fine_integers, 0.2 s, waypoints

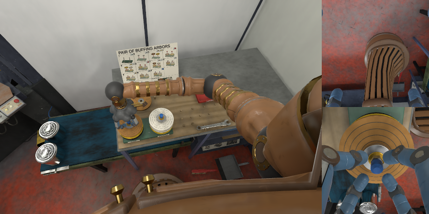R 509 50 180, 0 0 -100, -64 77 0, 40, tips 0 -30 179, 30 0 179, 0 30 179, -30 0 179. L -32 668 360, 0 0 -100, 82 58 0, 195, tips 0 110 179, 110 0 179, 0 -110 179, -110 0 179. Base. Head -17 60. Camera 100 -16 990, 47 -15 -87, -29 -96 0
50931,5017,18031,10637,-29516,-28,4007,0,-2979,17906,2986,3,17854,1,2988,17855,-2988,2,17855,-3214,66829,35951,-14456,-27873,29,19540,0,10976,17883,10985,0,17878,0,-10982,17879,-10984,0,17878,0,0,0,-2985,10503

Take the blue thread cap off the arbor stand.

50956,5069,17831,10649,-29548,-42,4007,0,-3010,17920,3011,2,17866,1,3012,17866,-3012,2,17866,-3214,66859,35928,-14457,-27878,32,19540,0,10979,17881,10987,0,17877,0,-10986,17877,-10986,0,17877,2,-4,-2,-2985,10503
